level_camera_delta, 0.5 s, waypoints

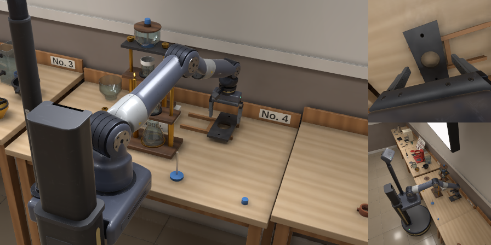R 207 1065 1686, 0 100 0, -94 0 35, 108. Base. Camera 1878, 2 55 84, 100 -4 0

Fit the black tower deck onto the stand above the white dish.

R499549499 B500500500
